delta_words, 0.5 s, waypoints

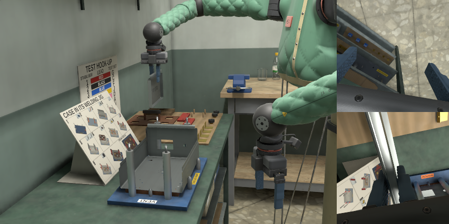R -69 278 1714, 0 100 1, 98 0 -22, 15. L 253 481 962, 0 100 0, 18 0 -98, 110. Base. Camera 583, -1 24 97, 100 4 0

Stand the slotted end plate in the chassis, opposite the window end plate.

R left 1 up 27 near 200 ccw 32 close 15 L near 1 B500500500
